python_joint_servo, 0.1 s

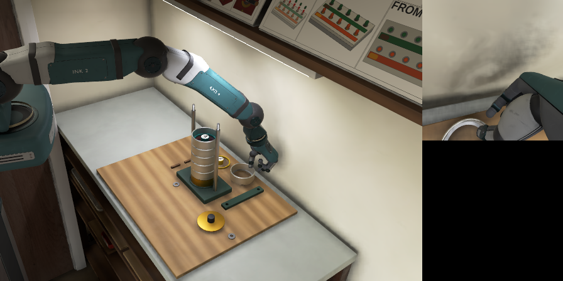R joints -1 82 50 29 34, 744 42 70, -22 34 -91, 82 -44 -36, 7, tips 15 31 124, 15 62 125, 6 43 74. Torso joints 876. Base. Camera 242 -935 928, 27 77 -57, 95 -31 3
arm.servo_j([-0.015, 1.429, 0.881, 0.510, 0.598])
arm.gripper.move(0.007)
arm.move_thumb(0.015, 0.031, 0.124)
arm.move_index(0.015, 0.062, 0.125)
arm.move_middle(0.006, 0.043, 0.074)
torso.move(0.876)
base.move(0.000, 0.000, 0.000)

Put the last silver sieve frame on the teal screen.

arm.servo_j([-0.014, 1.428, 0.884, 0.507, 0.597])
arm.move_index(0.016, 0.063, 0.125)
